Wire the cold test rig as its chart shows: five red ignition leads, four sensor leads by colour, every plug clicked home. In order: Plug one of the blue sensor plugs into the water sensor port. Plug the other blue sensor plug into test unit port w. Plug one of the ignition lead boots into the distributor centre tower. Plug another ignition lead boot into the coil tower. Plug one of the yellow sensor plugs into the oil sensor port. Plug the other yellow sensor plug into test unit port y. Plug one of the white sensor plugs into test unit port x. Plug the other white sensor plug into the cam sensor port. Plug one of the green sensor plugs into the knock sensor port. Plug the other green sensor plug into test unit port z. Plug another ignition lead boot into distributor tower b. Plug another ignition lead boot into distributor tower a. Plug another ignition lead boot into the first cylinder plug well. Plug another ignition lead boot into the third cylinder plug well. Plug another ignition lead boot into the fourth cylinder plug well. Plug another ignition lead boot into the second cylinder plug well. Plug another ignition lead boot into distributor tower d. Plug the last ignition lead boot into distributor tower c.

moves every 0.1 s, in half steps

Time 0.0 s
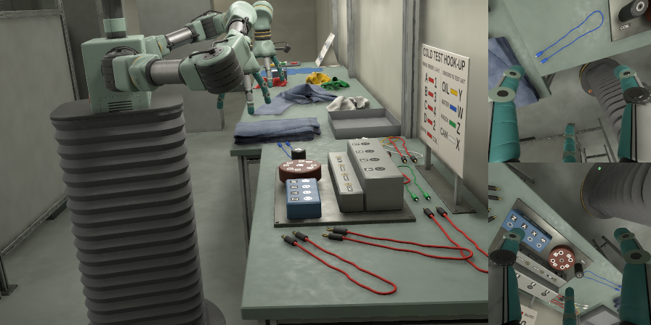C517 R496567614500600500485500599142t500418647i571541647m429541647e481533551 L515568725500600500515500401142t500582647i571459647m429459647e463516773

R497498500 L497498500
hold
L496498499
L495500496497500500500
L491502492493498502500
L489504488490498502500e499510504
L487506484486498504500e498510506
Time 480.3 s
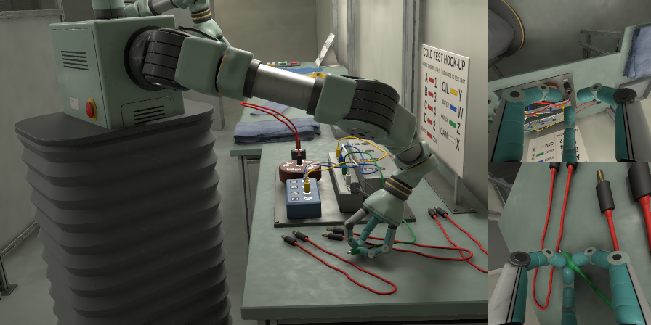C517 R552635510443581487579559518012t500486631i513505632m487505632e549546473 L474544659518597519470487594025t500521633i518489633m482490632e399504670

R496450499t500502499i492498495
R497452500i492497495m508497495
R497460500t500502499i491497494m509497494
R497474500t500502499i490497494m510497494
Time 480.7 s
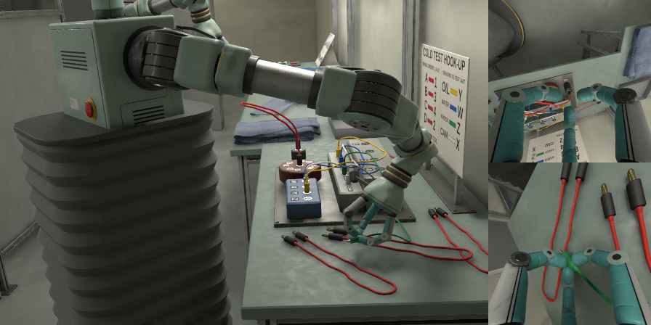C517 R552628511443581488579559518011t500488630i513505632m487505632e549542470 L474543659518597519470487594025t500521633i518489633m482490632e399504670

Ri489497493m511497493
Rt500502499i489496492m512496492
R498496499t500502499i488496492
Rt500503499i487496491m513495491
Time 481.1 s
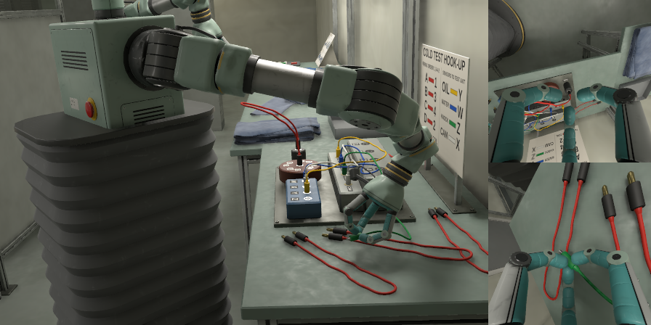C517 R552626510443581487579559518010t500489629i513504632m487505632e549541469 L474544659518597519470487594025t500521633i518489633m482490632e399504670

Ri486496490
Rm514495490
hold
hold
hold
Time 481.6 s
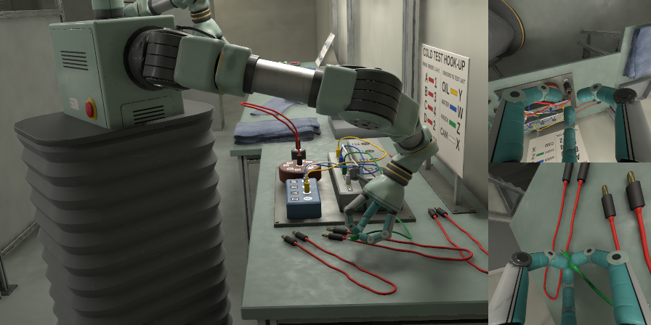C517 R552626510443581487579559518009t500489629i512504632m487505632e549541469 L474544659518597519470487594025t500521633i518489633m482490632e399504670

R497474500501500498500
R495450503505498497500t500501500
R492416512518490494500i485496490m515496490
R488394521532482490500
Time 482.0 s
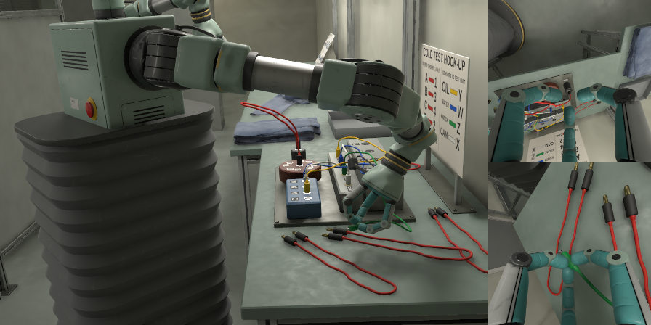C517 R551618512445583490580556523009t500489629i512504632m487505632e549538466 L474544659518597519470487594025t500521633i518489633m482490632e399504670

R482388534543476487500t500501501
R477394543547472485500i485497489
R473408553550468482500m515496489
R472422560549466479500
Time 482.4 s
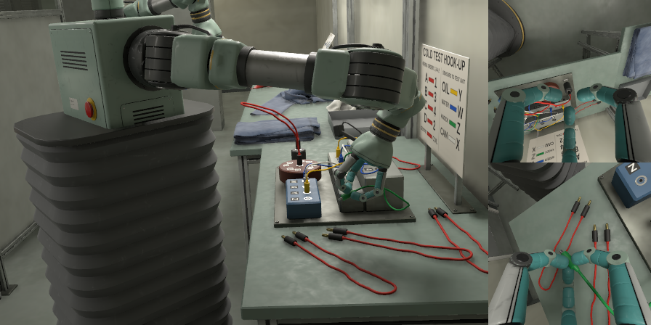C517 R548602519453588504578540548009t500489629i512504632m487505632e547531456 L474543659518597519470487594025t500521633i518489633m482490632e399504670

R470434566549466476500e491484477
R469446571550466475500e493490484
R468454572550466472500
R466462574549464470500
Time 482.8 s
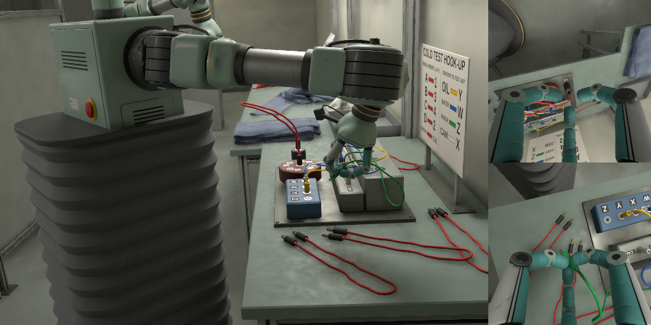C517 R544594531464591521570512570009t500489629i512505632m487505632e545528452 L474544659518597519470487594025t500521633i518489633m482490632e399504670

R466472574548464468500i484497489
R465478575547464466500t500500501m516497488
R465486575547464464500
R466492574545466462500i484497488
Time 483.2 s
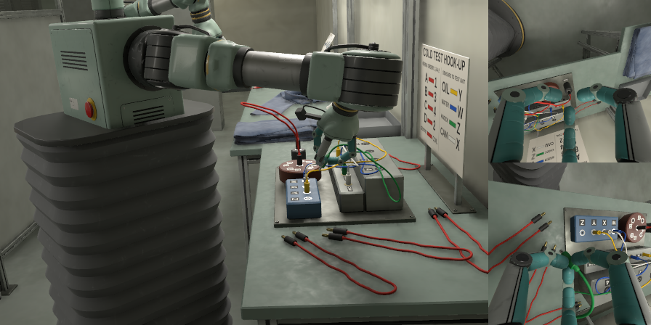C517 R539591544475589538554480582009t500489629i512505633m487505632e544530452 L474544659518597519470487594025t500521633i518489633m482490632e399504670

R466500574542466460500m516497489
R468506572542466457500
R467514569540466456500t500500502
R470524566540468453500
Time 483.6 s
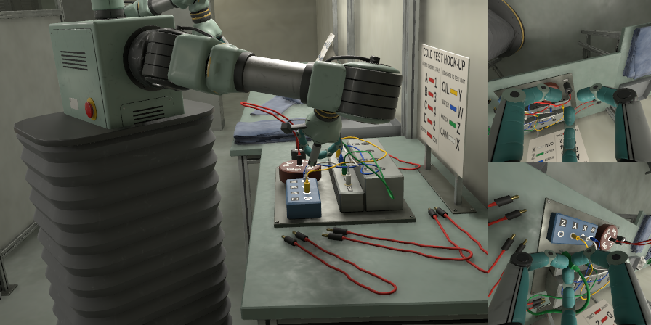C517 R535592556486583554530452582009t500489629i512505633m487505632e544535453 L474544659518597519470487594025t500521633i518489633m482490632e399504670

R472534560539468451500m516497488
R474544552536470452500t500505497i485494490m515494490
R478548539529476459500
R485546524520484470500
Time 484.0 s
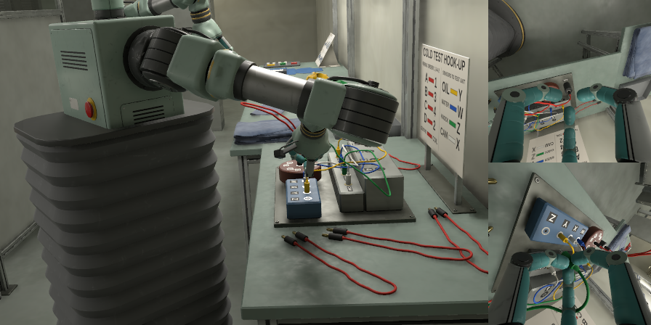C517 R531599565496574567503433574008t500491628i512504633m487505633e543545455 L474544659518597519470487594025t500521633i518489633m482490632e399504670

R491532511511492483500
Rt500504499i485494489
hold
hold
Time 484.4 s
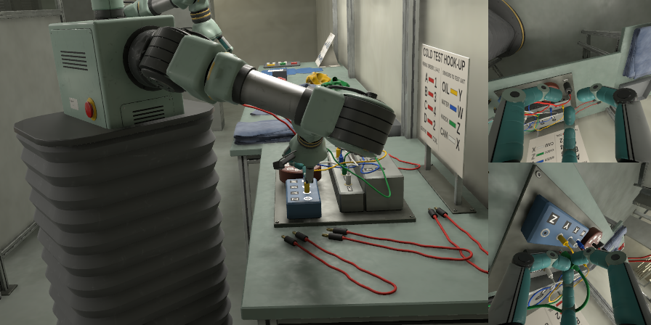C517 R531602566498571570498430571007t500493627i512504633m487504633e542549456 L474544659518597519470487594025t500521633i518489633m482490632e399504670

hold
R500520500
R499540502
R499560502
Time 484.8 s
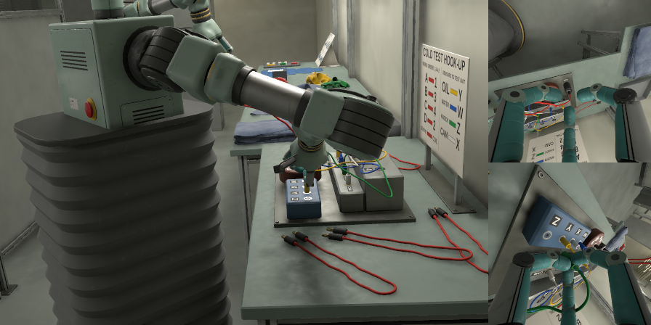C517 R531606566498572570498430572006t500493627i512504634m487504634e541550456 L474544659518597519470487594025t500521633i518489633m482490632e399504670

R497560503
R497544500
R497524500
hold
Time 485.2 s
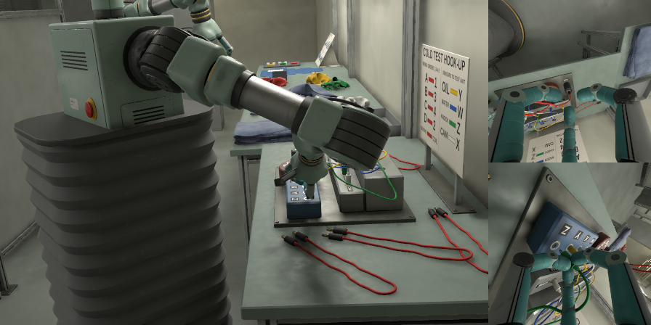C517 R531613566498572570498430571006t500493627i512504634m487504634e540555457 L474544659518597519470487594025t500521633i518489633m482490632e399504670

hold
hold
R495504493
R493512489
R495516490
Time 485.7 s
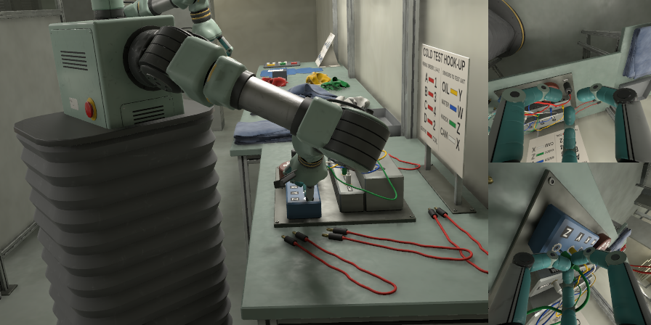C517 R530615565498572570498430571006t500493627i512504634m487504634e540555456 L474544660518597519470487594025t500521633i518489633m482490632e399504670

R500514497
R502510504
R504506508
R502504504
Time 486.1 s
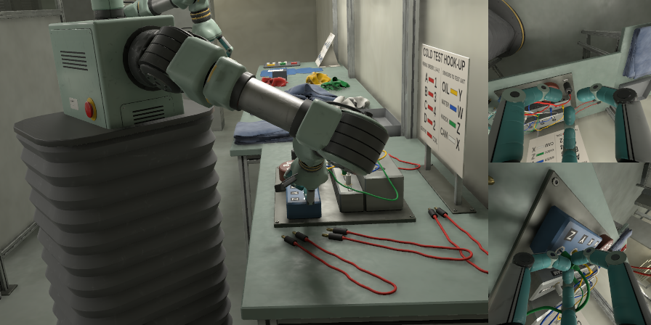C517 R531617566498572570498430571006t500493627i512504634m487504634e539557457 L474544659518597519470487594025t500521633i518489633m482490632e399504670

R500502503
R498502499
R498504499498500499500
R498504496488500498500
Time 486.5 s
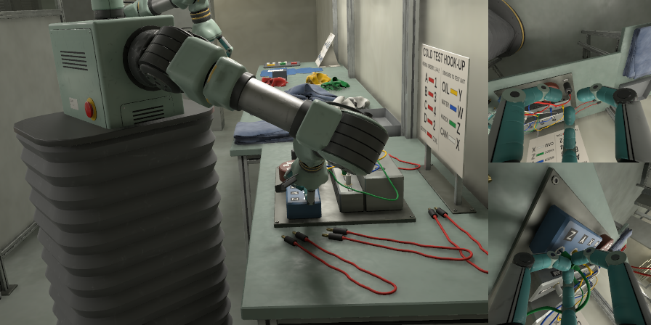C517 R531617566498572570498430571006t500493627i512505634m487505634e539557457 L474544659518597519470487594025t500521633i518489633m482490632e399504670

R498504496477500499500m516493489
R498502496469500500500
R500504494463500500500e532478556
R498504493462500499500
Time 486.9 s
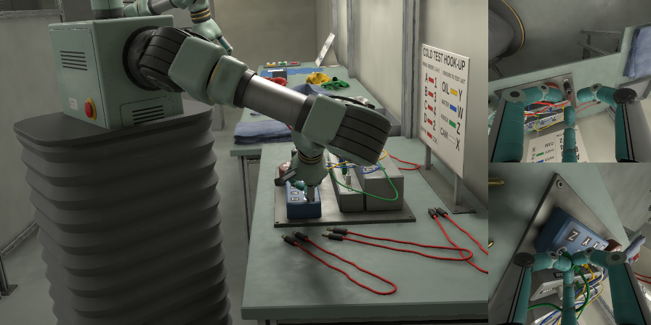C517 R531617566498581558497442581006t500493627i512505634m487505634e542555463 L474544660518597519470487594025t500521633i518489633m482490632e399504670

R498504493462500499500
R498506493462500499500i484493488
R498506493460500500500t500502500
R499506492459500499500
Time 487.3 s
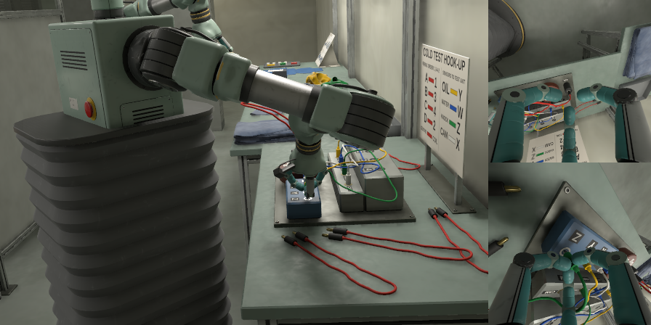C517 R531618566499590543497457590007t500493627i512505634m487505634e547551473 L474544660518597519470487594025t500521633i518489633m482490632e399504670

R498506490462500499500
R499508492472500500500
hold
hold
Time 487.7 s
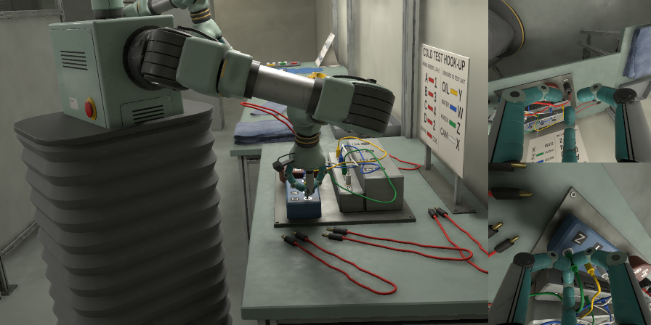C517 R531618565499596528497472596007t500493628i512505634m487505634e550548481 L474544660518597519470487594025t500521633i518489633m482490632e399504670

R496508492
hold
R498506493497500500500
hold
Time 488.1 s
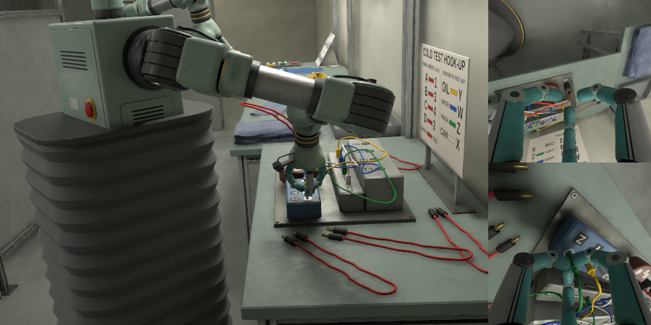C517 R531618565500596527497473596007t500493628i512505634m487505634e550548482 L474544660518597519470487594025t500521633i518489633m482490632e399504670

Ri485493489
hold
Ri485493490m516494489
hold
hold
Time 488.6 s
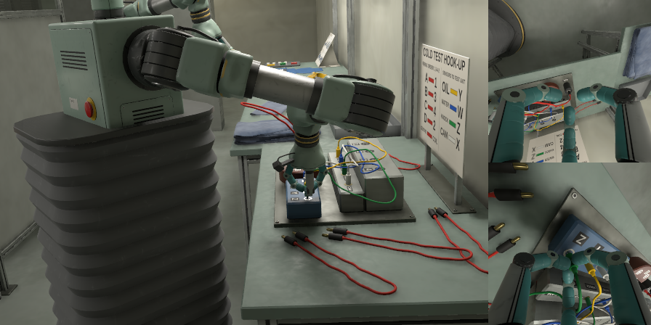C517 R531618565500596527497473596007t500493628i512505634m487505634e550548482 L474544660518597519470487594025t500521633i518489633m482490632e399504670

Rt500502499
Rt500503499i485493489m516493489
R497498495i484493489m517493488
R497488495
R497480495
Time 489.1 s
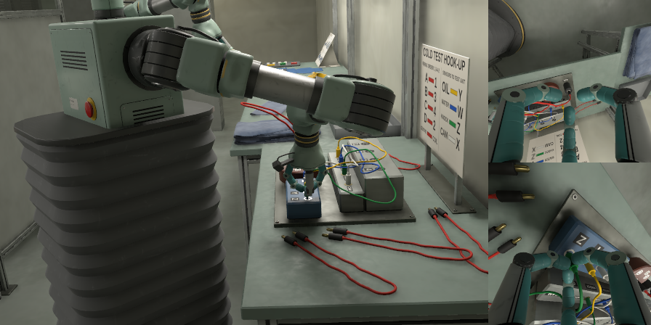C517 R531617564499597526497474596007t500493629i512505634m487504634e550548482 L474544660518597519470487594025t500521633i518489633m482490632e399504670

R500474497i484493488
R498478499t500504498
hold
hold
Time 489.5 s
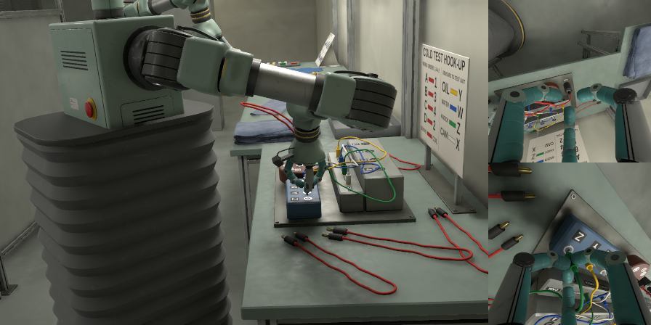C517 R531615564499597526497474597007t500492629i512505634m487505634e550546482 L474544659518597519470487594025t500521633i518489633m482490632e399504670

R498496499
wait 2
R497502500507500501500
R497506503513500500500
R497510503513500500500
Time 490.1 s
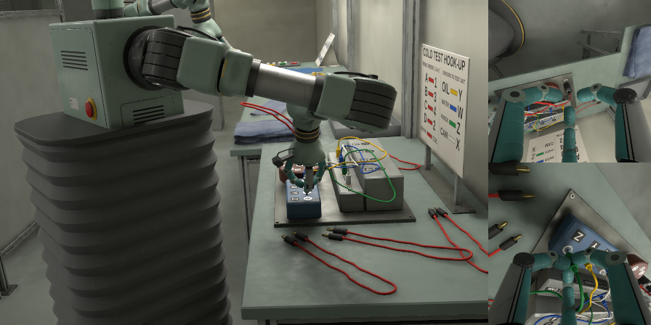C517 R531615565499596528497472596007t500493629i512505634m487505634e550547481 L474544660518597519470487594025t500521633i518489633m482490632e399504670

R500512503508500499500
R503512503
R506510505
hold
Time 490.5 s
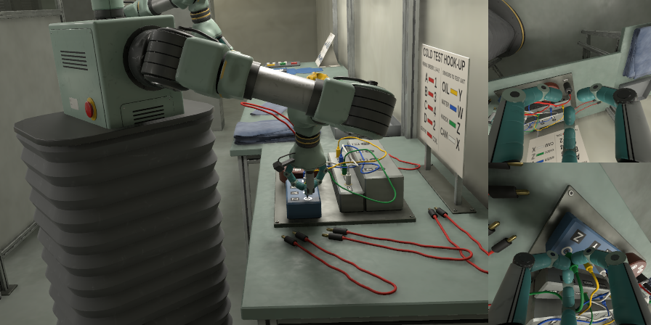C517 R531617565499595532497468595007t500493629i512505634m487505634e549549480 L474544659518597519470487594025t500521633i518489633m482490632e399504670

R500502500
R498502499
R497504497
R498504496497500500500
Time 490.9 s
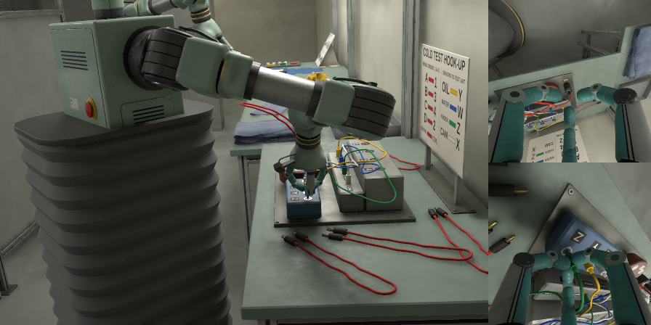C517 R532618566499595532497468595007t500493629i512505634m487505634e549549480 L474544660518597519470487594025t500521633i518489633m482490632e399504670

R498506496493500499500
R500506494490500499500
R498508493490500499500
R498506493492500501500
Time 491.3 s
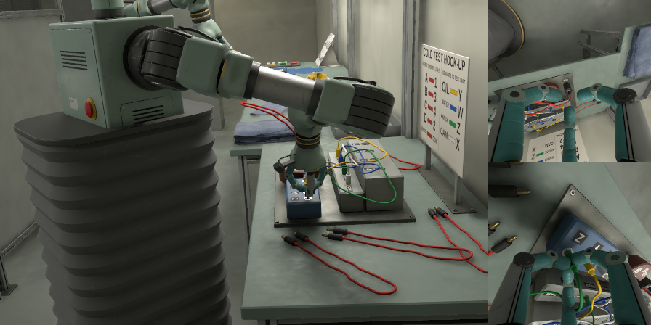C517 R532618566499596528497472596007t500492629i512505634m487505634e549549482 L474544660518597519470487594025t500521633i518489633m482490632e399504670

hold
hold
hold
R498504496490500499500
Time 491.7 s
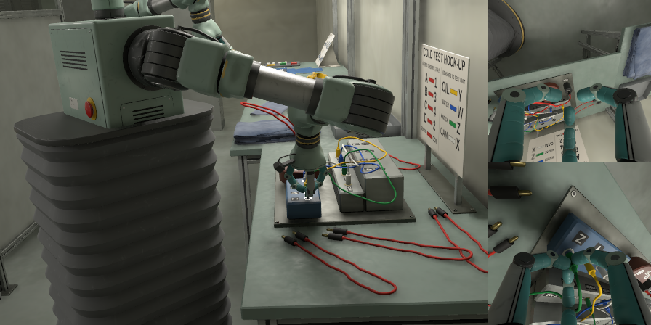C517 R532619565499596527497473596007t500492629i512505634m487505634e550549483 L474544660518597519470487594025t500521633i518489633m482490632e399504670

R497504497483500499500t500501500i488495491m513495491
R499502502477500499500t500495502i496500496m505500496
R498500506474500499500t500491503i502503498m499504498
R498498509474500499500t500490503i503504499m498504498
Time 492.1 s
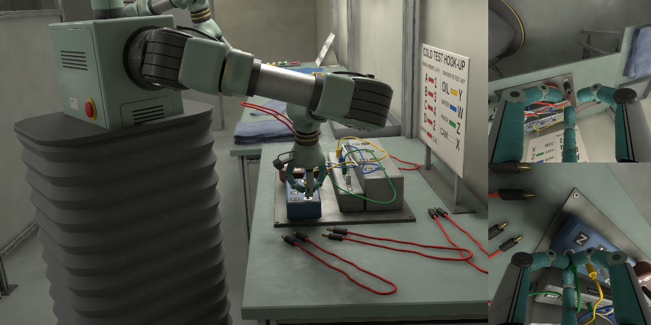C517 R532619566500599517497483598011t500488631i513506633m487506633e551547489 L474544660518597519470487594025t500521633i518489633m482490632e399504670

R498494509479500500500t500494502i503504500m498504499
R499494507m498503500
R497494503493500499500i501501500
hold
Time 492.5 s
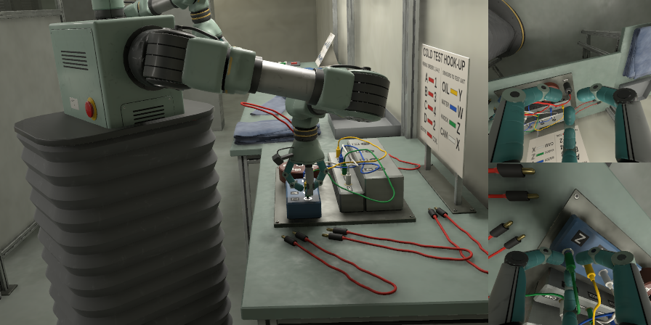C517 R532619567500600508497492600021t500482633i516509633m484510632e551545496 L474544660518597519470487594025t500521633i518489633m482490632e399504670

Rt500505500i496497500m503498500
Rt500506500m504497500
R500498497i496497500m504497500
Rt500505500i495497500m499500500
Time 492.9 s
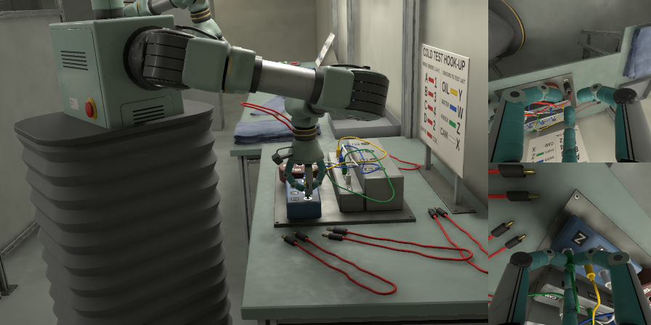C517 R531618567500600507497493600012t500487633i512507633m487508633e551544497 L474544660518597519470487594025t500521633i518489633m482490632e399504670

Rt500505500i495497500
Rt500506495i491495493m510494493
Rt500511491i484491486m518489487
Rt500514488i481489482m521488484
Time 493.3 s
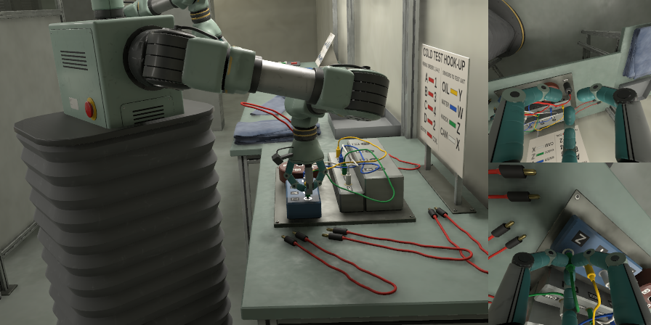C517 R531619566500600507497493600009t500489633i510506632m487507632e551544497 L474544660518597519470487594025t500521633i518489633m482490632e399504670

Rt500514489i482490484
R500498497t500516488i480489482m521488483
R498498496t500518486i478488479m523487480
R500502494t500519484i476487476m525486477
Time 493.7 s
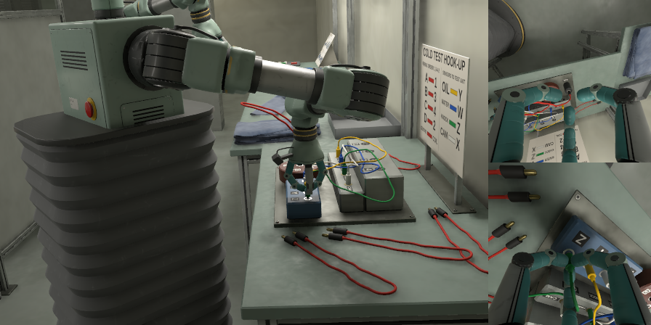C517 R531619566500600507497493600008t500489633i510506632m488507632e551544496 L474544660518597519470487594025t500521633i518489633m482490632e399504670

R500506494t500518485i478487478m524487479
R500510494t500514489i482489484m520489485
R498516496t500516488i480488482m521488483
R500520497t500517486i478487479m523487480
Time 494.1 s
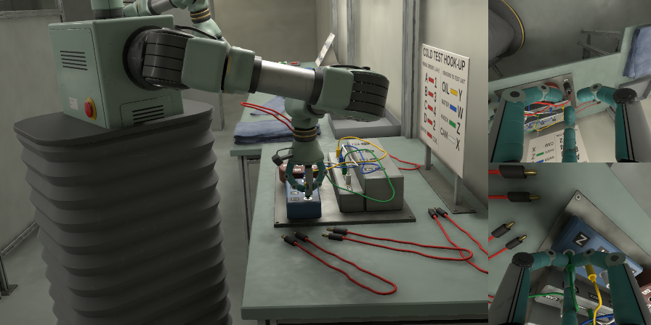C517 R531619566500600508497492600008t500489633i510506632m488507632e551545496 L474544660518597519470487594025t500521633i518489633m482490632e399504670

R500522497t500519484i476486476m525486477
R500522497
R500518494
hold
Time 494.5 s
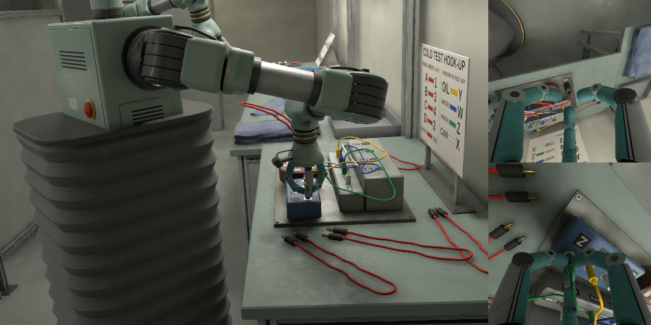C517 R531620566501600508497492600008t500489632i510506632m488507632e551546496 L474543659518597519470487594025t500521633i518489633m482490632e399504670

R501516496
R501510496
R501504496
R500500497
R500498497
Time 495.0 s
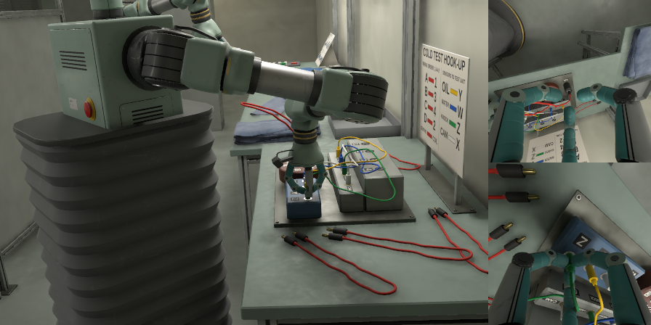C517 R531620566500600507497493600008t500489633i510506632m488507632e551546496 L474544660518597519470487594025t500521633i518489633m482490632e399504670

R500496497
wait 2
Rm525486478
Rt500513489i482490484m519489485
Rt500502496i494497494m508496495
Rt500494499i504502499m498501500
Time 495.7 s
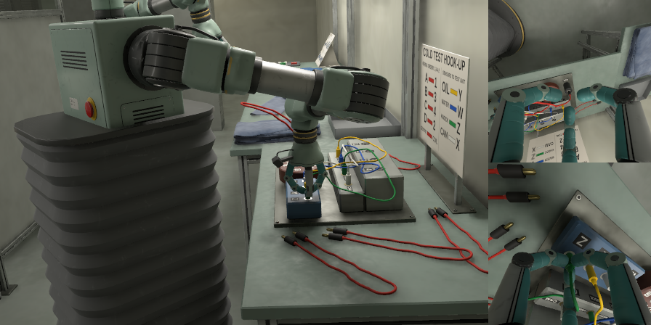C517 R531620566500600507497493600008t500489633i510506632m488507632e551545496 L474544660518597519470487594025t500521633i518489633m482490632e399504670

Rt500493500i505504500m497502501
R498498496t500493501i505504501m496503501
Rt500497501
Rt500500501i501500500
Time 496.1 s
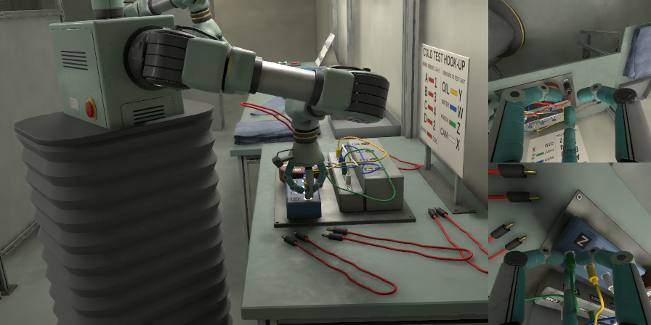C517 R532620566500600507497493600020t500481633i515509633m485509633e551545496 L474544660518597519470487594025t500521633i518489633m482490632e399504670

R498496499t500499500i501500500m499501500
R500484497
R500468497
R500444494
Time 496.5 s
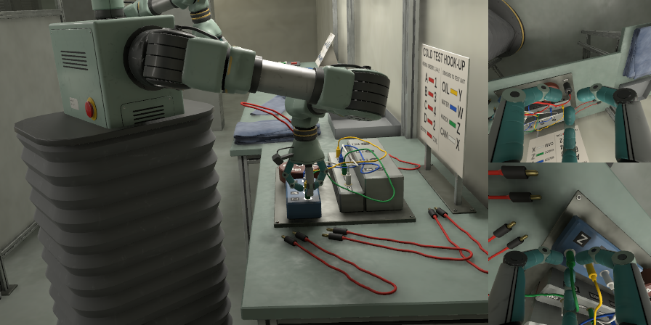C517 R532618566500600507497493600022t500481633i516509633m484509633e552544496 L474544660518597519470487594025t500521633i518489633m482490632e399504670

R498422493
R499388492
R501362493500498500500
R504342493500496497500
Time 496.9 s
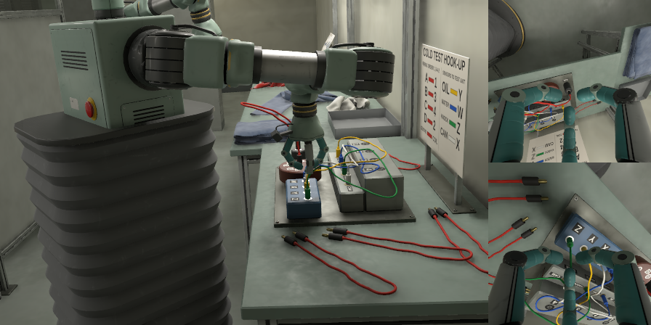C517 R532600565500600508497492600022t500480633i516509633m484510633e554533495 L474544660518597519470487594025t500521633i518489633m482490632e399504670

R505336491500494497500
R512334486500492494500
R517334483500490494500
R524336478501486493500
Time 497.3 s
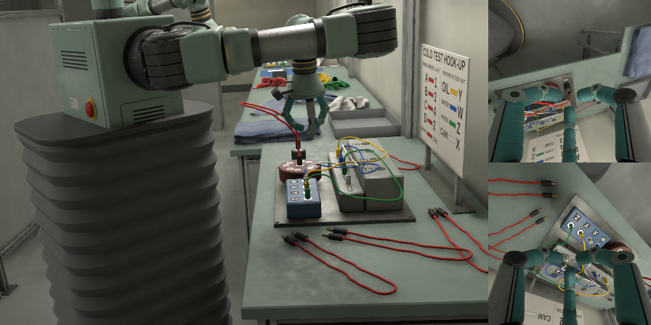C517 R534577564503600508493492599022t500480633i516509633m484510633e554514492 L474544660518597519470487594025t500521633i518489633m482490632e399504670

R532340472499484492500
R541346464501482490500e482416459
R552352457500480487500e480428452
R567368446500474484500
